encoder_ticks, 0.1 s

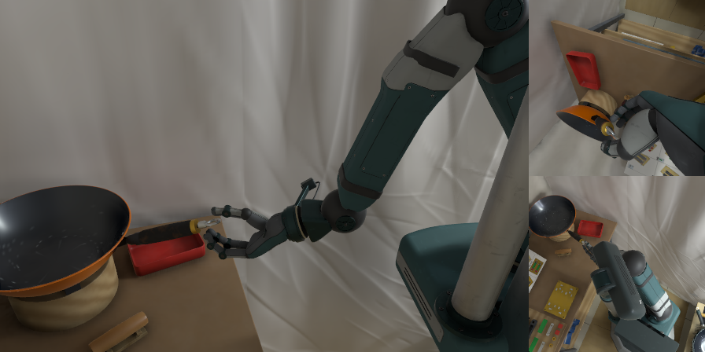R joints -81 25 137 -50 -169, 171 540 1001, 27 93 24, -10 28 -95, 35, tips 15 22 124, 24 72 125, 6 72 125. Torso joints 611. Base. Camera -425 505 1468, 85 -8 -52, -9 -100 1
1131,2335,3605,1482,121,35,15,22,124,24,72,125,6,72,125,611,0,0,2048

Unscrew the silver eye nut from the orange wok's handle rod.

1116,2323,3605,1483,369,35,15,21,124,24,72,125,6,72,125,611,0,0,2048
